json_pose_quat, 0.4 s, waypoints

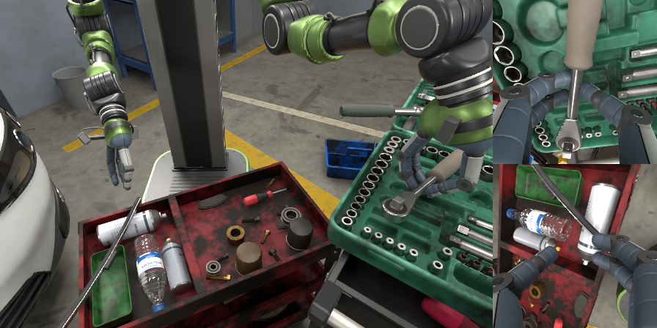R 466 -83 699, 47 0 -88, -69 -62 -37, 37, tips 0 -28 145, 12 27 146, -12 27 146. L 671 499 880, 0 0 -100, 80 60 0, 6, tips 0 12 145, 12 -10 146, -12 -11 146. Camera 990 221 1205, -75 0 -66, 1 100 -1
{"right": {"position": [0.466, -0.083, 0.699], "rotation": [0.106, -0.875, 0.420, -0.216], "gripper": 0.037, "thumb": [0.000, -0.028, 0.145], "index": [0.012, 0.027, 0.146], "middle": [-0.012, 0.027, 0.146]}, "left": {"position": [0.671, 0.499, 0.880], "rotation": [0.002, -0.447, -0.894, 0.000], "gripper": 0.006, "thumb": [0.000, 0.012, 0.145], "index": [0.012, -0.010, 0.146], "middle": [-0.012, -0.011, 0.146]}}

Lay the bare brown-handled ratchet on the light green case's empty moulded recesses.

{"right": {"position": [0.466, -0.084, 0.699], "rotation": [0.107, -0.875, 0.420, -0.216], "index": [0.012, 0.026, 0.146]}, "left": {"position": [0.671, 0.499, 0.873], "rotation": [0.026, -0.448, -0.894, -0.014], "gripper": 0.000, "thumb": [0.000, -0.010, 0.134], "index": [0.012, 0.011, 0.135], "middle": [-0.012, 0.010, 0.135]}}
